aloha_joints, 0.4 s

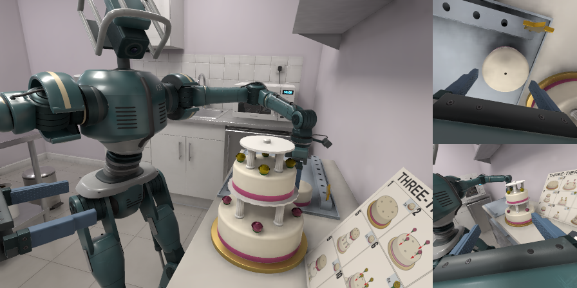R joints 61 87 -72 94 -5 78 -100, 393 -318 238, 8 99 -9, 100 -8 0, 110. L joints 96 56 -105 88 94 -80 54, 505 336 84, 1 0 -100, 38 -93 0, 109. Torso joints 430. Base. Camera 757 -429 438, -59 75 -30, 77 63 4
[1.677, 0.970, -1.828, 1.532, 1.636, -1.398, 0.934, 0.99, 1.058, 1.522, -1.248, 1.635, -0.092, 1.368, -1.749, 1.00, 0.430, 0.000, 0.000, 0.000]

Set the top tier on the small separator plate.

[1.635, 0.948, -1.831, 1.488, 1.624, -1.361, 0.915, 0.99, 1.058, 1.522, -1.248, 1.635, -0.092, 1.368, -1.749, 1.00, 0.430, 0.000, 0.000, 0.000]
